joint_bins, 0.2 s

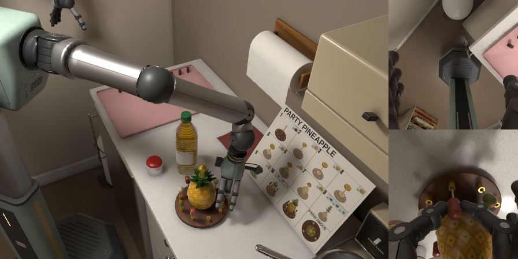R joints 64 104 -106 63 -64 27 -146, 107 -770 95, -9 15 -99, -95 -30 4, 12, tips 0 -15 145, 23 78 145, 0 15 146, -23 79 145. L joints 123 19 -125 92 -67 31 -111, 570 124 309, 0 0 -100, 0 -100 0, 126, tips 0 76 145, 23 -74 147, 0 -74 147, -23 -74 147. Torso joints 913. Base. Camera -685 -962 1113, 68 26 -68, 36 -93 0

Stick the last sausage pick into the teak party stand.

128 125 122 127 135 131 131 0 128 128 128 128 128 128 128 128 128 128 128 128 128 128 128 128 128 128 128 255 128 128 128 128 128 128 128 128 128 128 128 128 128 128 128 128
